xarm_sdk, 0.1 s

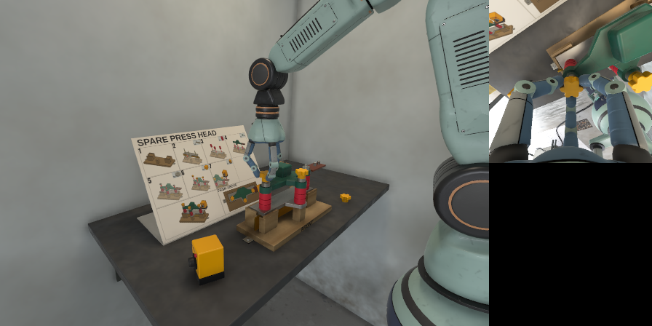R 371 -60 178, 0 0 -100, -97 -24 0, 27, tips 0 -20 145, 20 12 146, -18 12 146. Base. Camera 140 510 391, 44 -85 -29, -89 -46 1
arm.set_servo_cartesian([370.6, -60.3, 178.0, 179.9, 0.2, -76.0])
arm.set_gripper_position(160)
arm.move_thumb(0.0, -19.9, 145.4)
arm.move_index(19.6, 11.6, 145.6)
arm.move_middle(-17.9, 11.7, 145.6)
base.move(0.0, 0.0, 0.0)

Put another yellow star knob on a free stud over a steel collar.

arm.set_servo_cartesian([370.6, -60.3, 178.0, 179.9, 0.2, -84.0])
arm.set_gripper_position(72)
arm.move_thumb(-1.0, 3.1, 133.4)
arm.move_index(-10.4, -6.4, 124.7)
arm.move_middle(11.1, -5.3, 126.6)
base.move(0.0, -0.1, 0.0)
